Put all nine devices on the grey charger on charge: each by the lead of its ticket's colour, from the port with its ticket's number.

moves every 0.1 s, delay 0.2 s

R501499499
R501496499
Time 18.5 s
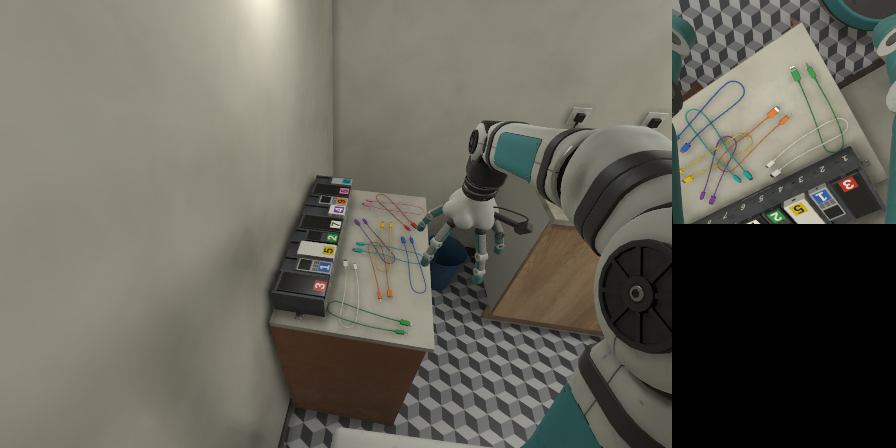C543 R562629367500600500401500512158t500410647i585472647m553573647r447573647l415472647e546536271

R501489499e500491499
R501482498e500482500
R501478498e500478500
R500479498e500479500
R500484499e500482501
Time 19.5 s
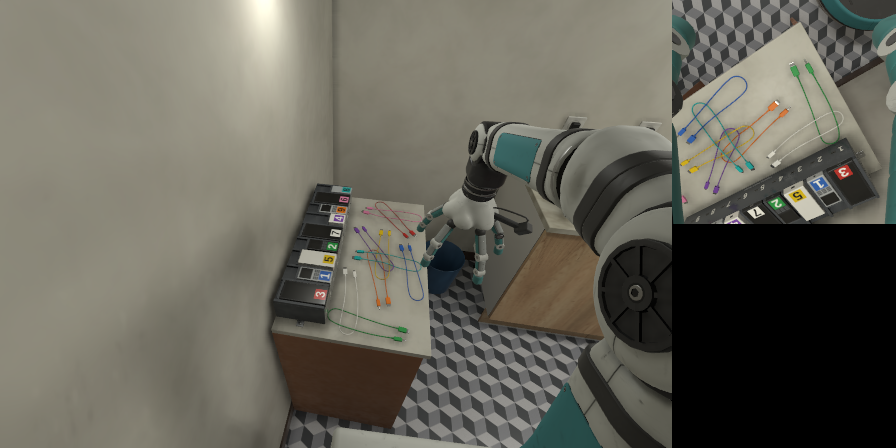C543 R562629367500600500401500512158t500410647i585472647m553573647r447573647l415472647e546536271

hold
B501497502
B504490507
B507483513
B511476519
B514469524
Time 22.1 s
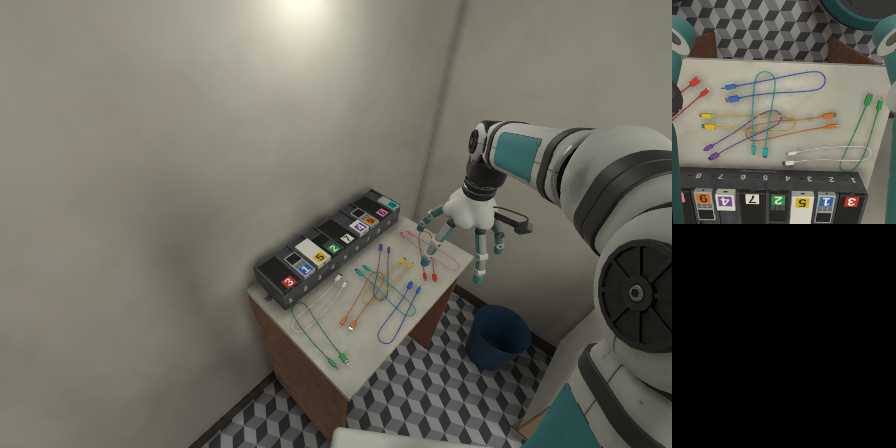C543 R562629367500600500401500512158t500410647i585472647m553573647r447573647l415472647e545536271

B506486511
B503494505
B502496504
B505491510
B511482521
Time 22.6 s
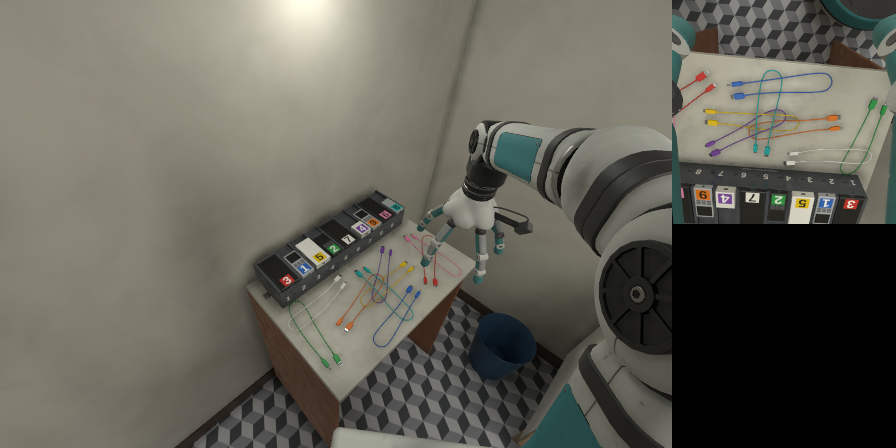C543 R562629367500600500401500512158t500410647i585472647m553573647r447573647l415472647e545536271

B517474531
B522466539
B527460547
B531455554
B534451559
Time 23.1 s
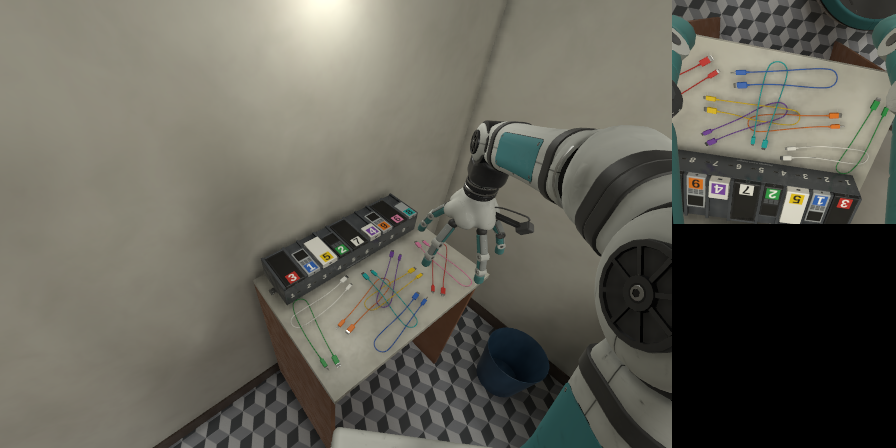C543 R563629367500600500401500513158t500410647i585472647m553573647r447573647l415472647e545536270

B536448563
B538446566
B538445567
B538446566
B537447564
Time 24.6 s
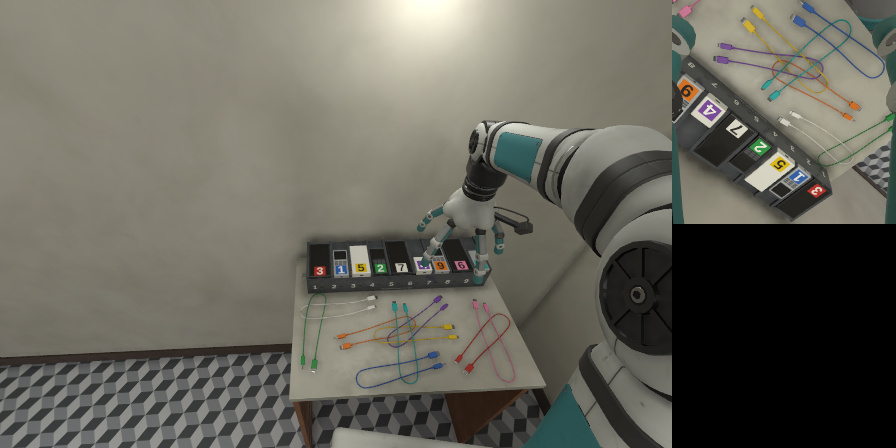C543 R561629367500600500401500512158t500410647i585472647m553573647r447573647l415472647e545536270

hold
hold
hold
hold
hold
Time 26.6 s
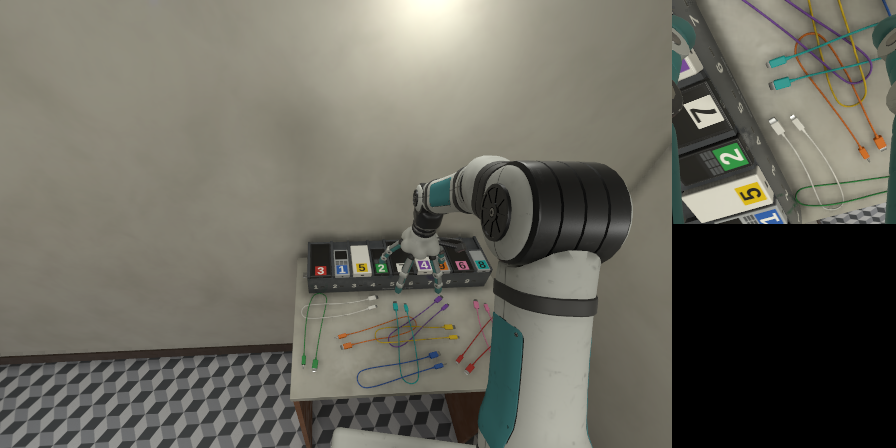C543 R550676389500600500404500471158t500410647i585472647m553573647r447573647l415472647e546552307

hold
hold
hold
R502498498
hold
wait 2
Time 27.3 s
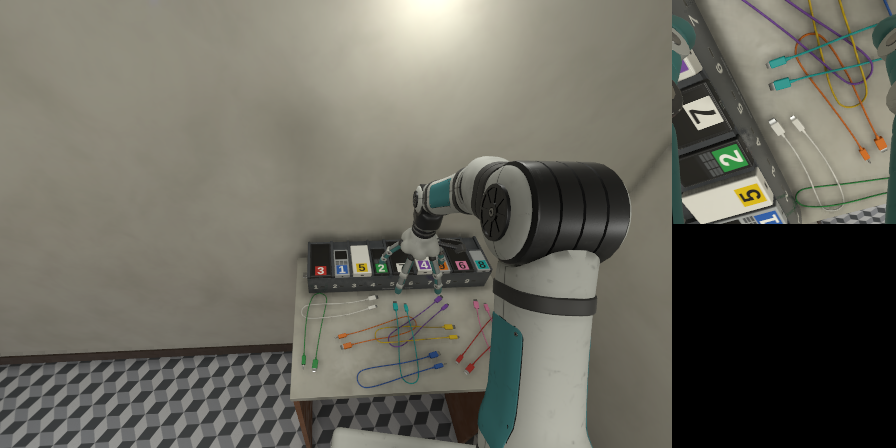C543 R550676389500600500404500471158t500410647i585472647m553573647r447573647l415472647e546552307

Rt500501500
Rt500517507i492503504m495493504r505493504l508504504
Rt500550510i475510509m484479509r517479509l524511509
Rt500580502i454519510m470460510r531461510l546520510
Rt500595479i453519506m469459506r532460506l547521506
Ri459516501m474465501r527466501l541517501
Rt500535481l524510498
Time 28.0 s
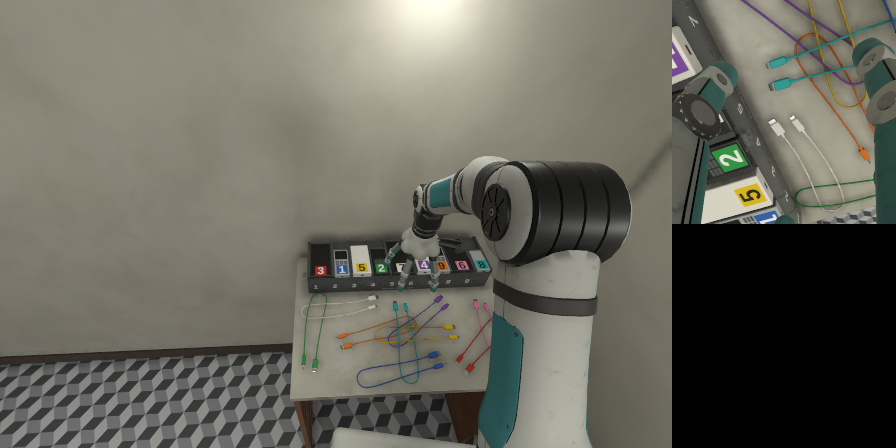C543 R550676389500600500404500471106t500455657i566480655m540556654r460556655l433481654e546552307

Ri492503499m495493499r506493499l508503499
Ri496501497m498496497r502496497l504501497
Rt500492506i492501486m497495486r502495486l508499486
Rt500488508i495498466m498496467r501495467l505496466
Rt500484510i501496460m500499458r496501457l499494460
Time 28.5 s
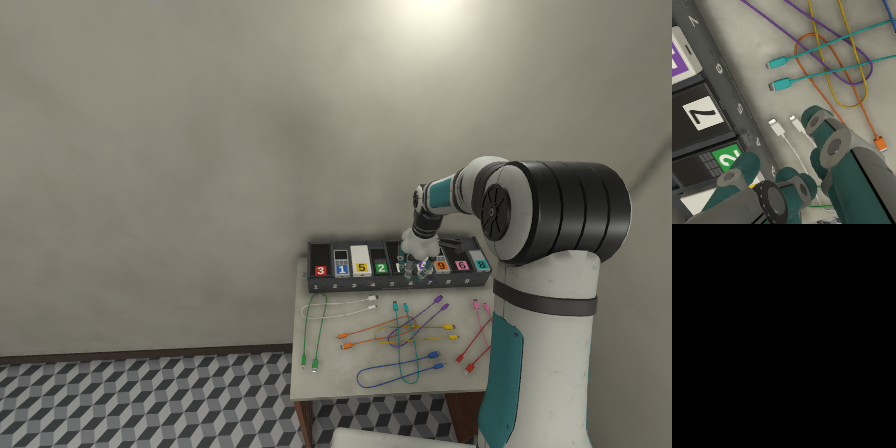C543 R550676389500600500404500471034t500521634i527495655m516523655r486524655l472497655e546552307

Rt500487508i507495467m503505468r497504468l493494467
Rt500490506i508497483m502506481r498504483
Rt500493504i504498494m502504493r497504497
Ri502499497m502503497r499502496l498499497
Rt500504495i491503503l508503503
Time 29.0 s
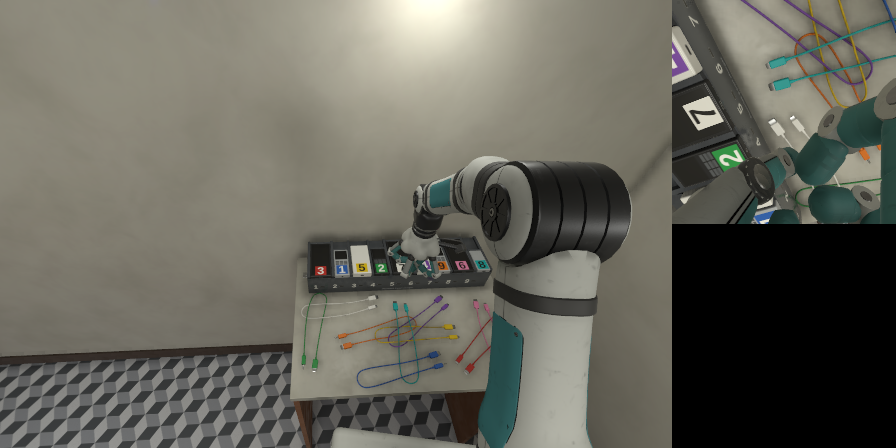C543 R550676389500600500404500471020t500504644i524492610m515520611r485520612l476492610e546552307

Rt500518481i492503503l508503503
Rt500519480i503499507l497499507
Rt500516479i509497509l492497509
Rt500510480i510497509l490497509
Rt500507480i506498508l494498507
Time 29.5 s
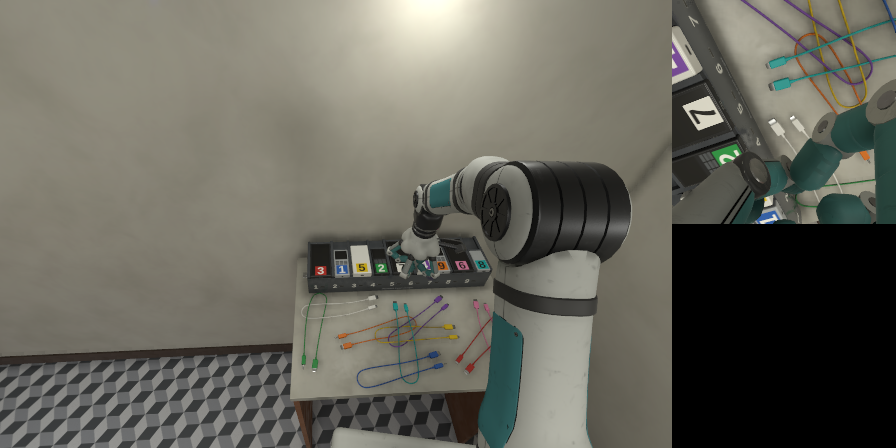C543 R550676389500600500404500471032t500519628i521493614m516522609r485522608l479493614e546552307

Rt500504480i505498507l495499507
Rt500502487i504499506l496499506
Ri504499506l496499506
Ri504499506l496499506
Ri504498506l496498506
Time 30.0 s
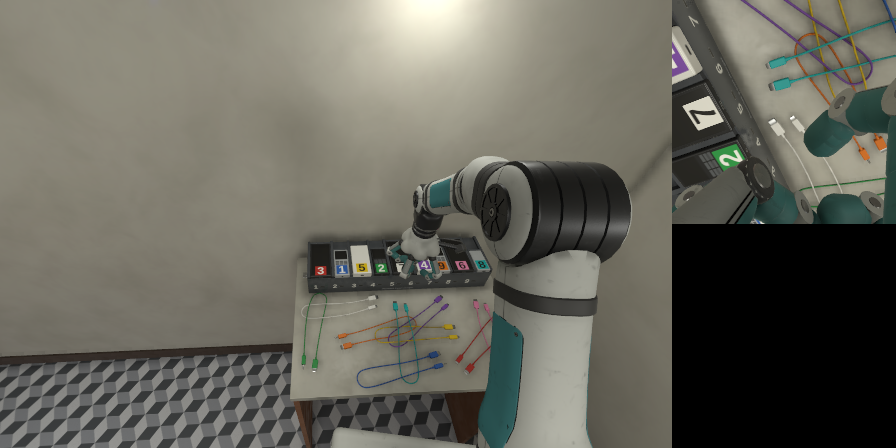C543 R550676389500600500404500471038t500528601i531490626m516522609r484522608l469490626e546552307

Ri505498506l496498506
Ri505498505l495498505
Ri493502504l507503504
Ri506498505l495499505
Ri507498505l493498505
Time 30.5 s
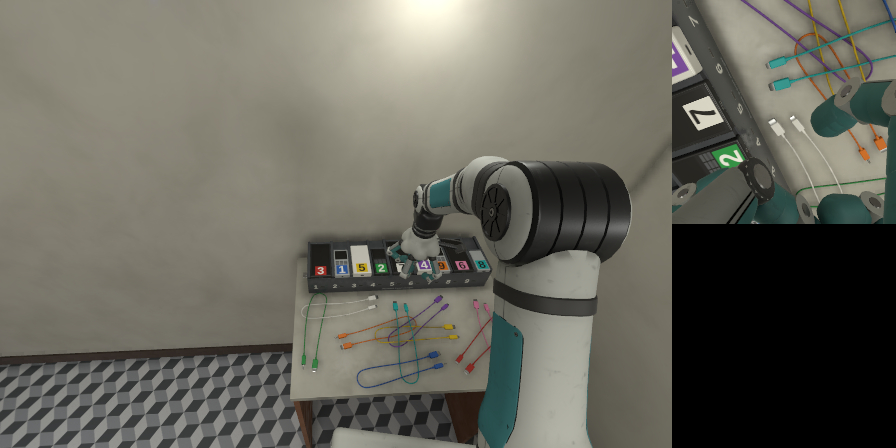C543 R550676389500600500404500471038t500528600i538488635m516522609r484522608l463488634e546552307

Ri512496505l488496505
Ri509497504l491497504
Ri508498504l492497504
Ri507498503l493498503
Ri507498503l493498503
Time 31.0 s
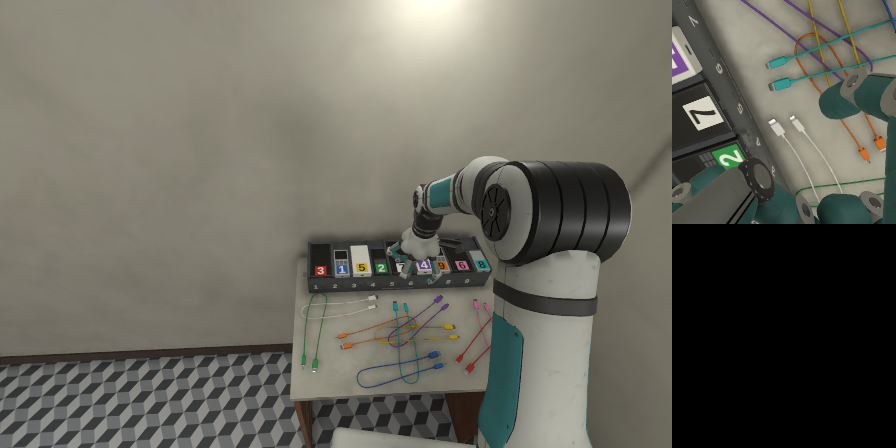C543 R550676389500600500404500471038t500528600i547485643m516522609r484522608l454485642e546552307

Ri506498502l493498503
hold
hold
hold
hold
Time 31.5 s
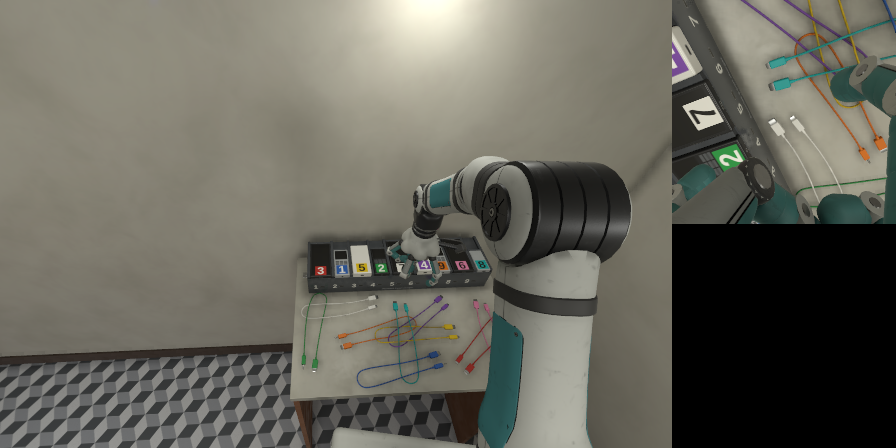C543 R550676389500600500404500471038t500528600i556482646m516522609r484522608l444482646e546552307

hold
hold
hold
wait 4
R500504499501495500500
R498511499502489499500
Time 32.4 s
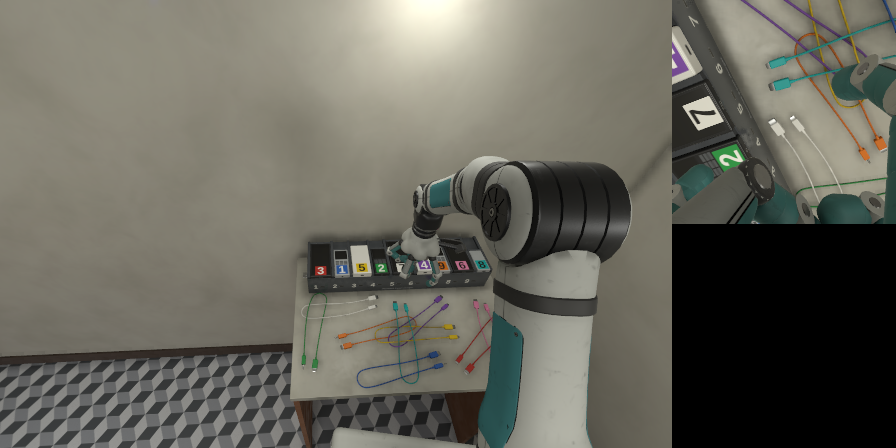C543 R550676389500600500404500471038t500528600i556482646m516522609r484522608l443482647e546552307

R495526499503480496500
R494540499504472494500
R493544499504467494500
R494542499505466495500
R494541498505465495500
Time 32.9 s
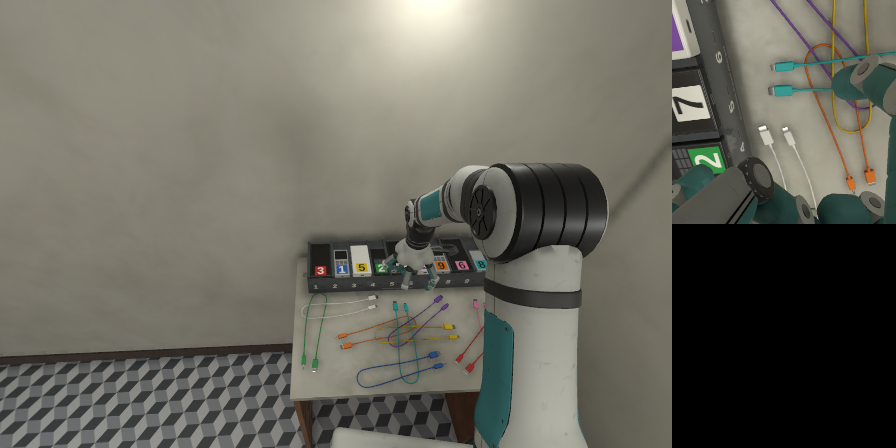C543 R548690389506600506421508440038t500528600i556482646m516522609r484522608l443482647e543557313

R495541498505465495500
R495543498505467496500
R495544499504470497500
R496536499503478497500
R498524499502488499500
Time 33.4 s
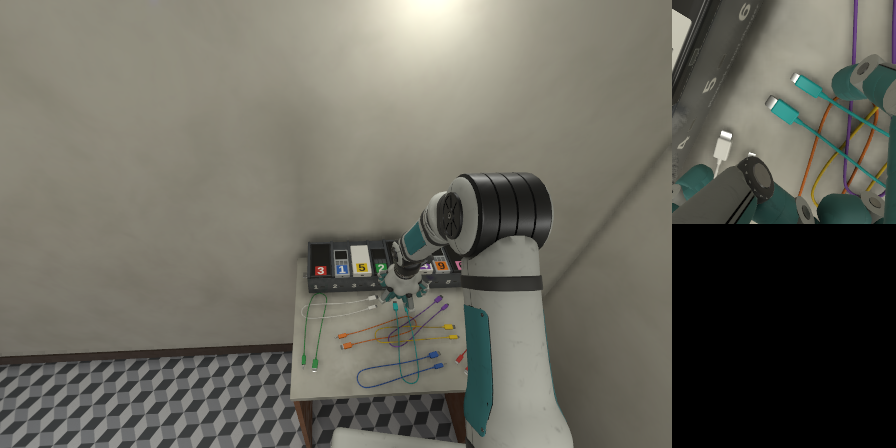C543 R545714390507598518474519405039t500528600i556482646m516522609r484522608l443482647e542568324

R500510498502495500500
R501502498
hold
R501499499
Ri495501500l505501500
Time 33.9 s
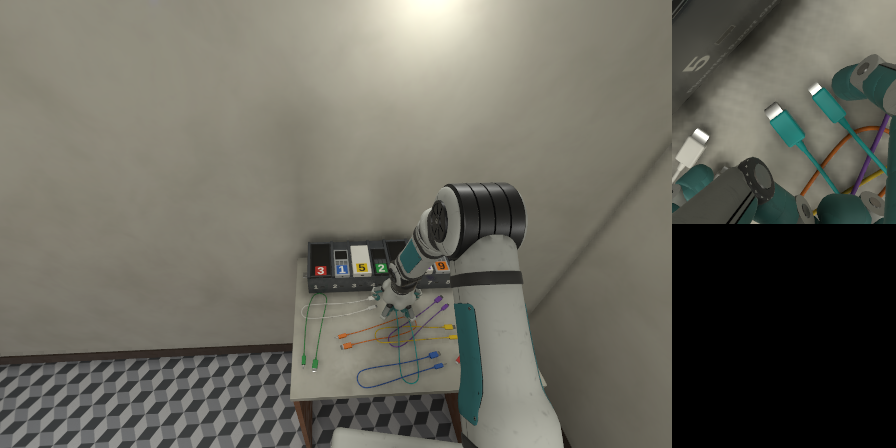C543 R543723389505597522491523403039t500528600i556482646m516522609r484522608l443482647e541572326

Ri498501501l502500501
Rl502500501
Ri495502500l505502500
hold
Ri495502500l505502500
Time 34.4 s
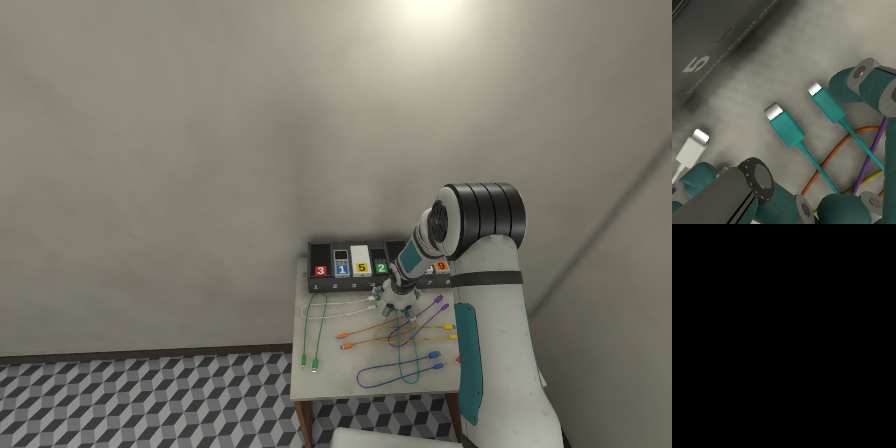C543 R544723389505597522491523403038t500528600i553483647m516522609r484522608l446482647e541572326

Ri495502499l505502499
Ri495501499l505502499
Ri495501499l505502499
Rt500500501i495501499l505501499
Ri495502499l505501499
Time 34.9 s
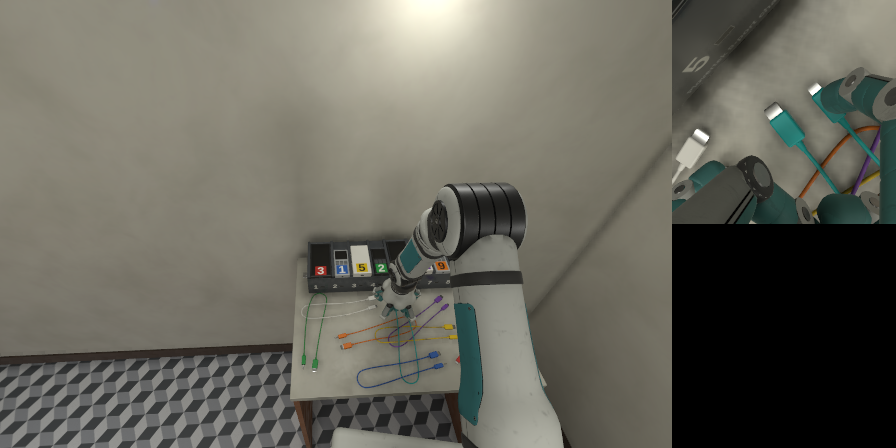C543 R544723389505597522491523403038t500528600i545485646m516522609r484522608l454485646e541572326

Rt500500499i495502499l505501499
Rt500500499i495502499l505502499
R501500499i493502498l507503498
R501506500499500500500i493502498l507502498
R501512502498500500500i493502498l507502498
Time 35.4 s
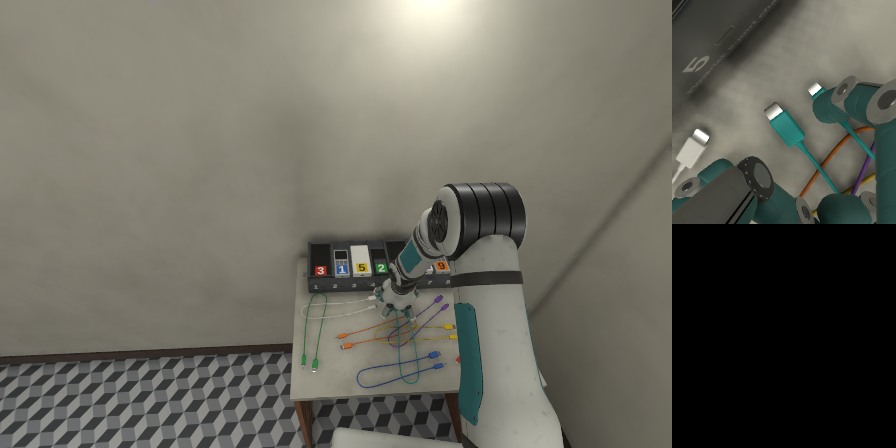C543 R544723389505597522491523403039t500528600i538488644m516522609r484522608l461488645e541573327

R501513503498499500500i493502498l507502498
R501510502498499500500i493502497l507502497
R501508501i493502497l507502497
R501506501i493502497l507502497
R501504500i493502497l507502497
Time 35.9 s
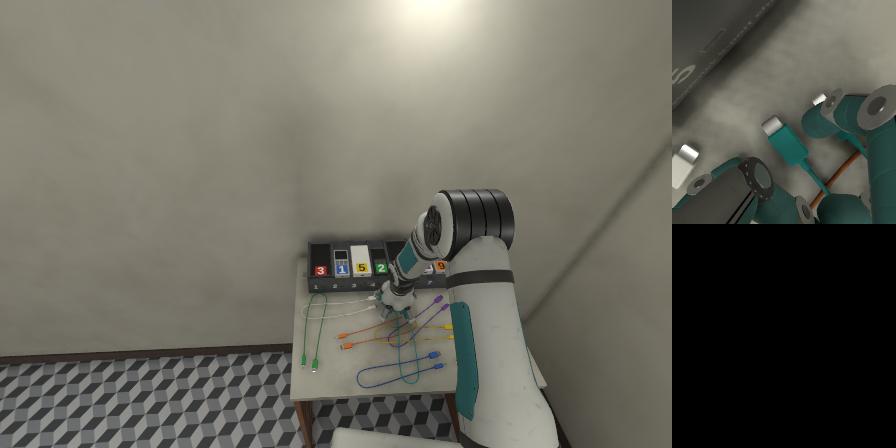C543 R544730391505598519492519402039t500528600i528491641m516522609r484522608l472491641e542578330

R501503499i493502497l507502497
R501502499i494502496l506502497
R501502499i494502496l506503496
Ri494502496l506503496
Ri494502496l506504496
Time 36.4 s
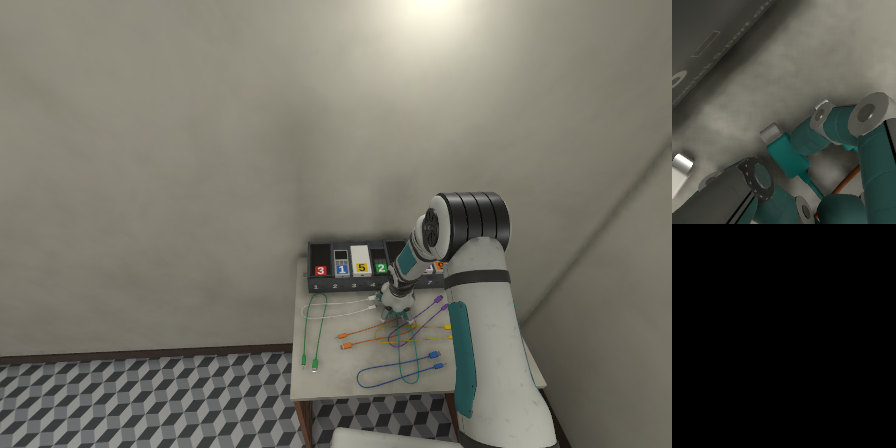C543 R544731391505598519492519402039t500528600i519493636m516522609r484522608l480493637e542580331

Ri494502496l506503496
Ri494502496l506502496
Ri494502496l506500496
R501498499i485505487
R501496499
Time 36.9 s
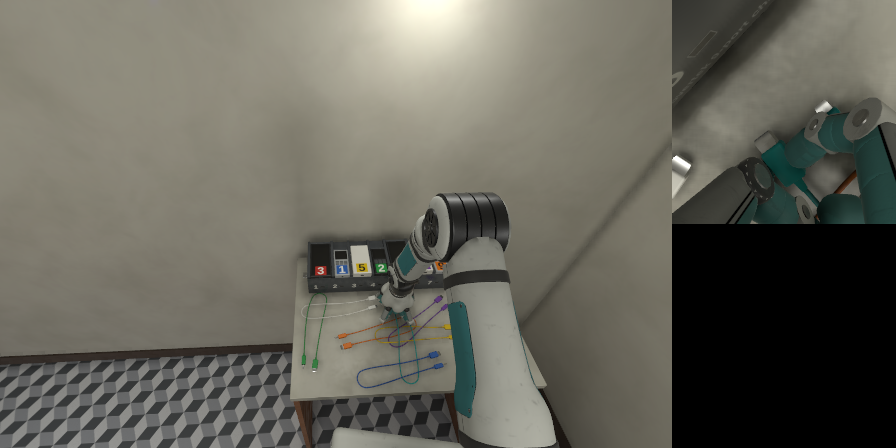C543 R544732391505598519492519402039t500528600i514496633m516522609r484522608l485497633e542580331

R501493499i486503487
R501491499i489501490l509500494
R501489499i491500493l511501493
R501487499i502498504l507503494
R500488499
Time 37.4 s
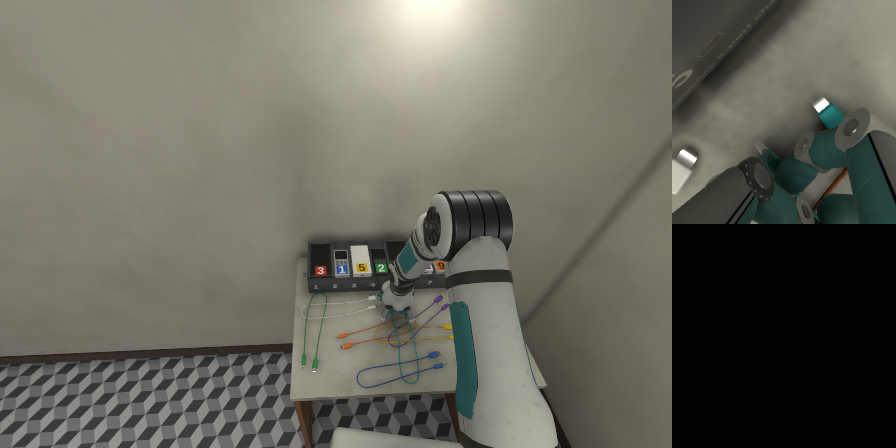C543 R544728391505598519492519402039t500528600i502500620m516522609r484522608l485495634e542578330

R500492499
Ri503498505
Ri500498503l507502494
R501500499i501499501l502501498
hold
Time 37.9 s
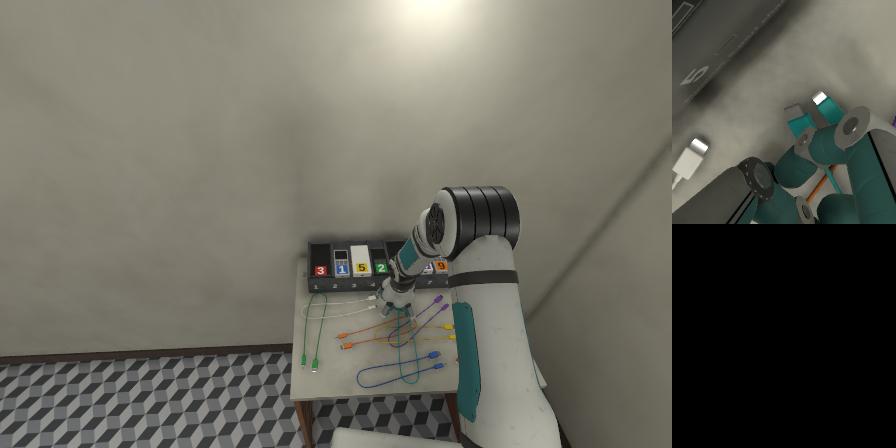C543 R544725391505598519492519402039t500528600i505498626m516522609r484522608l490498629e542575328

R501499499
R502492498500501500500
R505483496500501498500
R516476489498503494500
R528474480497506490500
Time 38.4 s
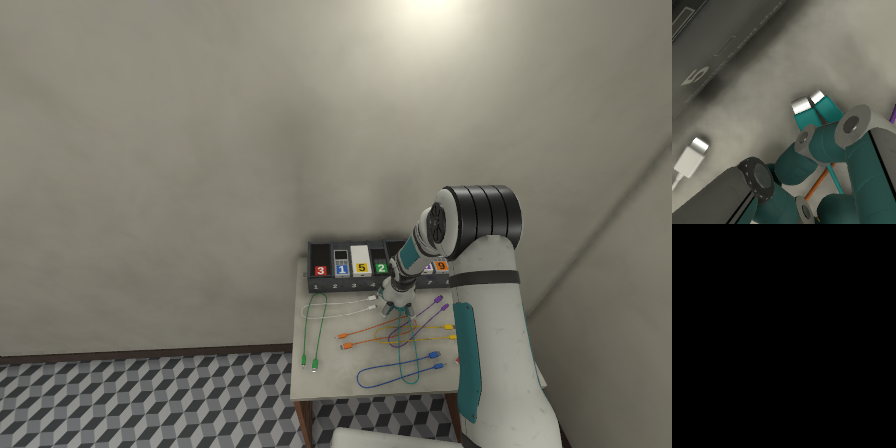C543 R545722390507598519491519402039t500528600i506498626m516522609r484522608l490499629e542573326

R535475474497508487500
R537478473498508485500
R527491480498506487500
R514506489498503492500
R506509496498501496500
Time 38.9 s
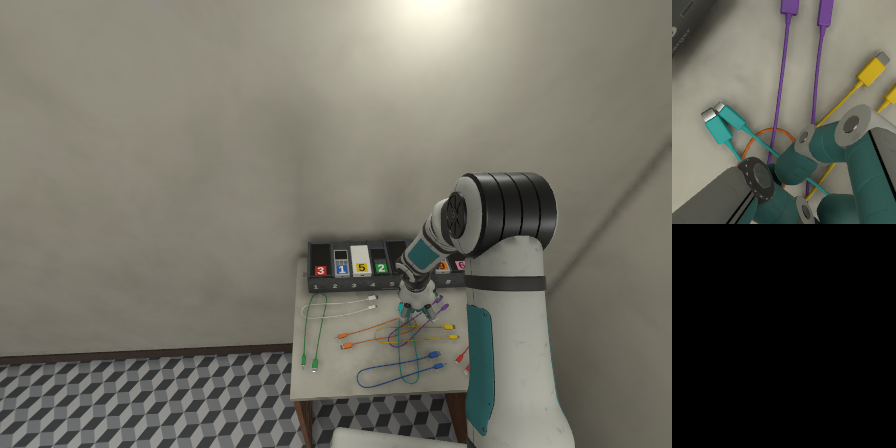C543 R561711379530595512483517403039t500528600i506498626m516522609r484522608l490499629e543564320

hold
hold
hold
Ri494502500l507500500
Ri505499506l493496506
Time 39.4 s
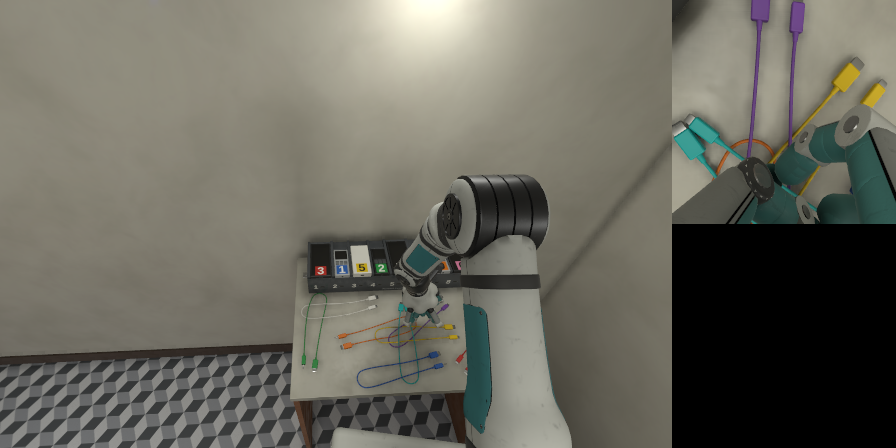C543 R563714378533594510483516403039t500528600i506498626m516522609r484522608l490499629e543566321

Ri511497508l489495508
Ri511497508l489495508
Ri512496508l488496507
Ri512496507l488496506
Ri512496506l487496506
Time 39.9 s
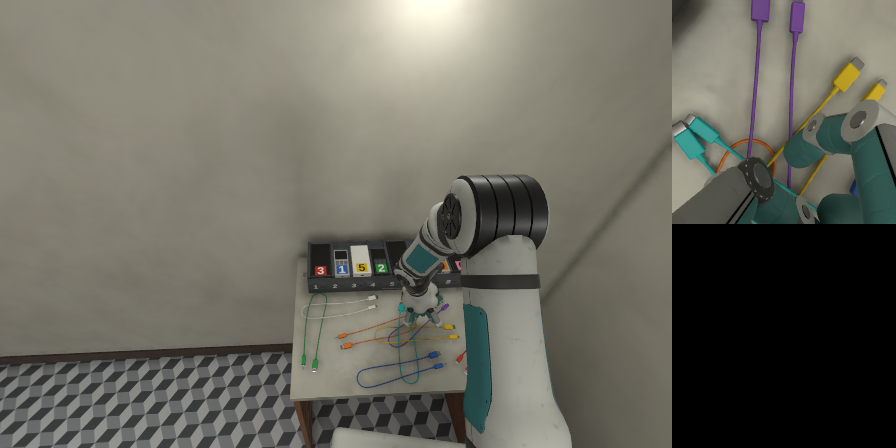C543 R563714378533594510483516403039t500528600i514495635m516522609r484522608l482494637e542566321

Ri513496506l487496505
Ri513496505l486496504
Ri514496504l486495503
Ri514495504l486495503
Ri514495503l486495502
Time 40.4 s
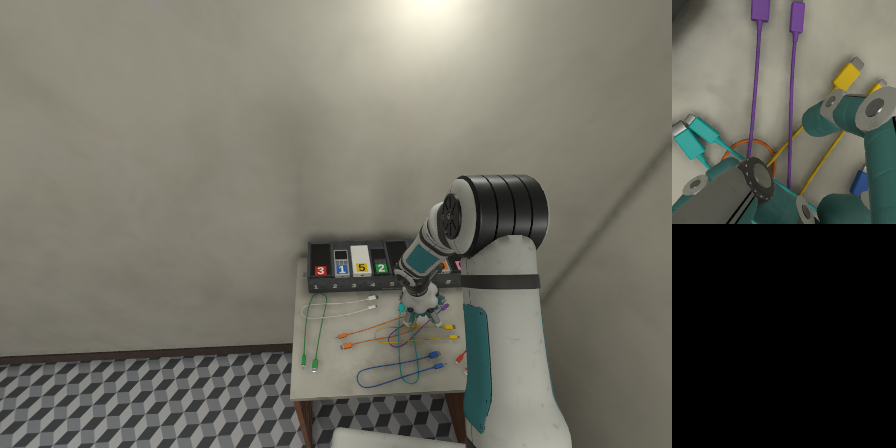C543 R563714378533594510483516403039t500528600i534489644m516522609r484522608l461488645e542566321

R501500498i518494501l487496500
R500505498
R500510498
R500514498
R501516499
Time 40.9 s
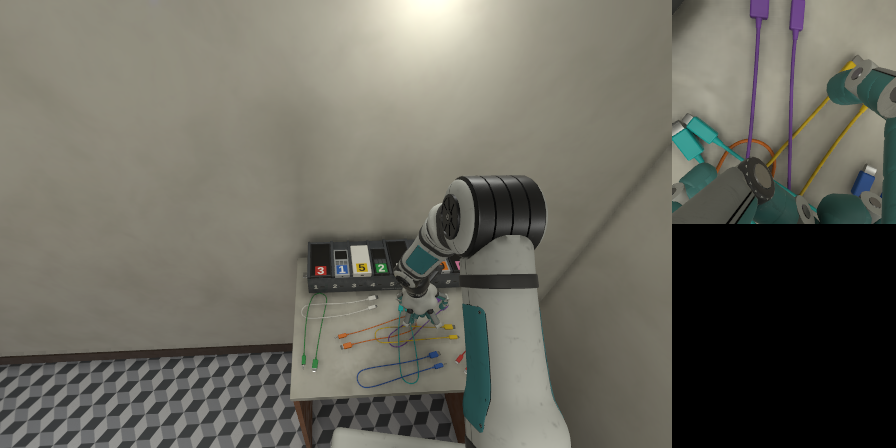C543 R563716377533594510483516403039t500528600i555482646m516522609r484522608l445482646e542567323

R501516499
R501514498
R501510499
R500506500
R495503501
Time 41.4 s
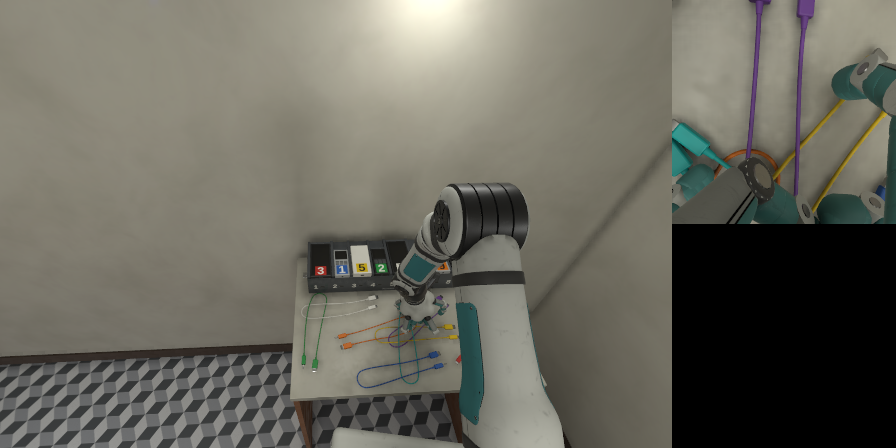C543 R563724377533594510483516403038t500528600i556482646m516522609r484522608l444482646e542573327

R490500503
R489499504
R491499505
R492499506
R493498505
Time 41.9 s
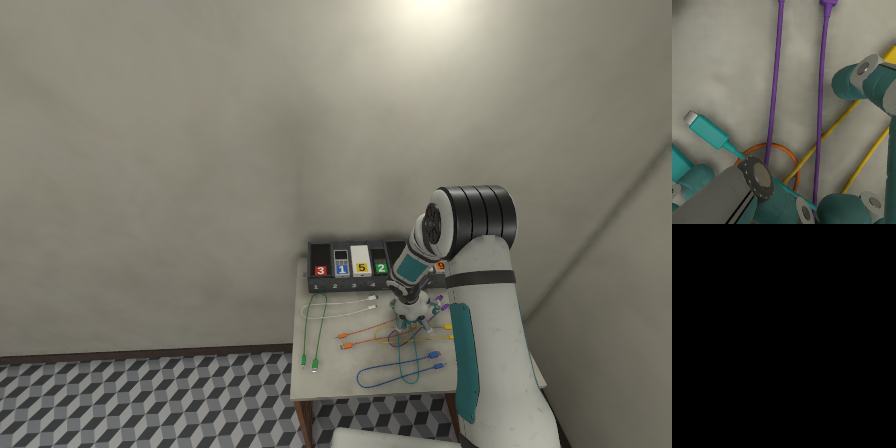C543 R558725379533594510483516403039t500528600i556482646m516522609r484522608l444482646e540575328

R497497501
R501493499
R502485498
R502477499
R501476498
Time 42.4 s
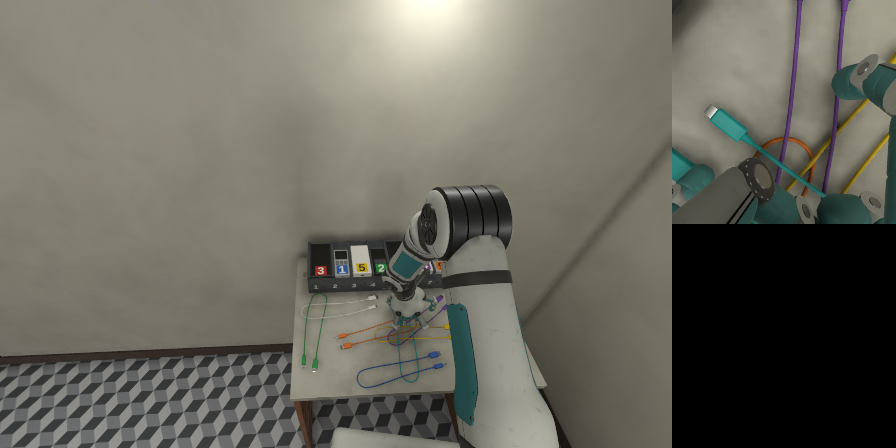C543 R556723381533594510483516403039t500528600i556482646m516522609r484522608l444482646e539574328

R501480499
R501488499
R501496499
hold
hold
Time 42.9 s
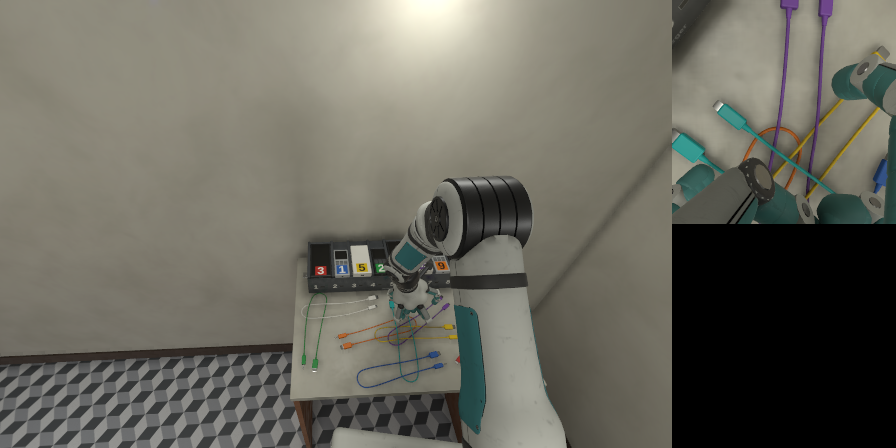C543 R557714381533594510483516403038t500528600i556482646m516522609r484522608l444482646e539567322

R495498504501498503500
R488498510503495508500
R481505515505492512500
R477513519507490514500
R476517520507490514500
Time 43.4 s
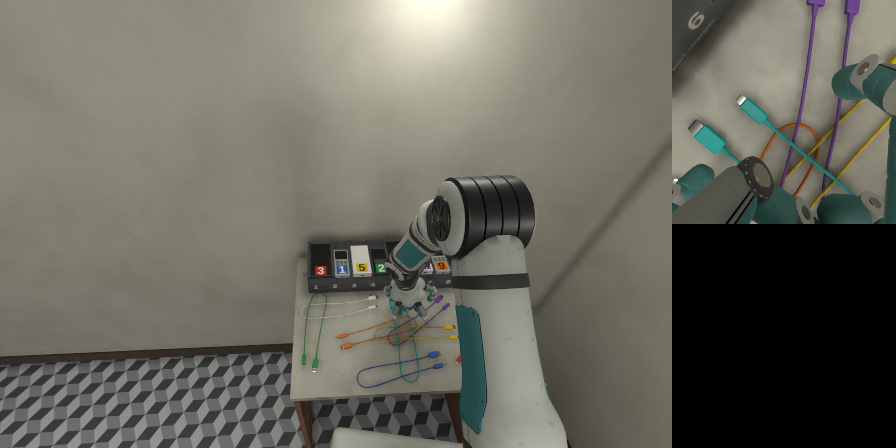C543 R553714384525596514487518403038t500528600i556482646m516522609r484522608l444482646e539567322

R483517515507492510500
R490517509506494506500
R496511503
hold
hold
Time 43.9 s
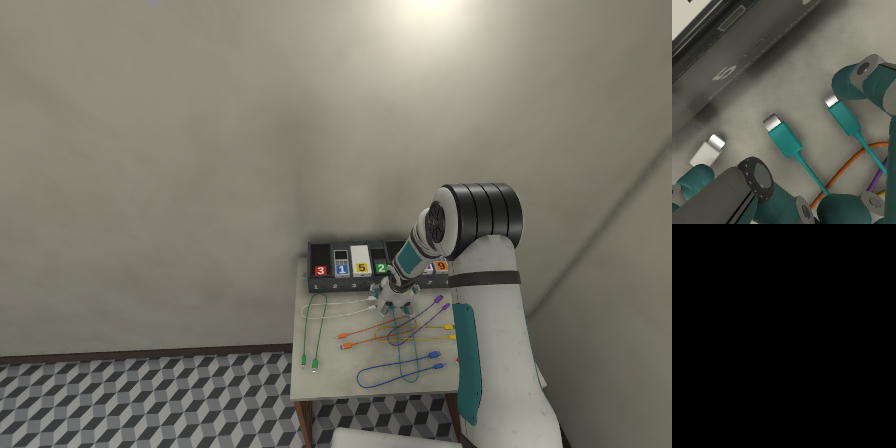C543 R542723393505596527497527404039t500528600i556482646m516522609r484522608l444482646e541573327

hold
Ri494502500l506502500
Ri497501501l503501501
hold
Ri493502499l507502499
Ri493502499l507502499
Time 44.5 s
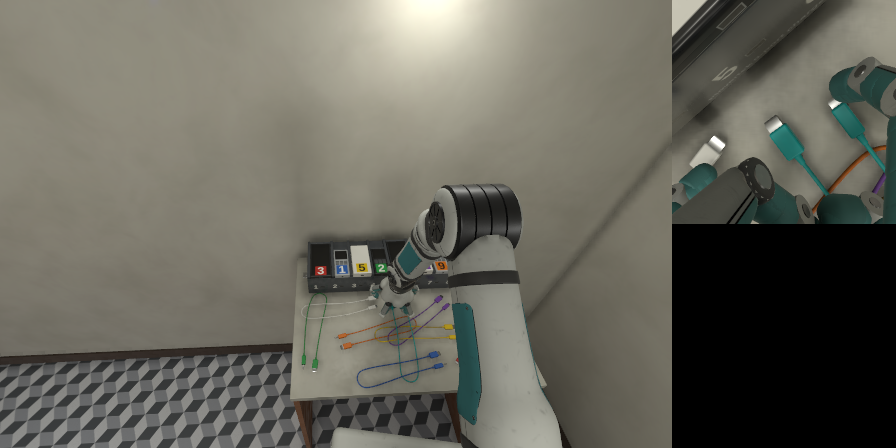C543 R542723393505596527497527404039t500528600i553483646m516522609r484522608l447483646e541573327

Ri493502499l507502499
Rt500500501i493502499l507502499
Rt500500502i493502499l507502499
Rt500500501i493502499l507502499
Rt500500499i494502499l507502498
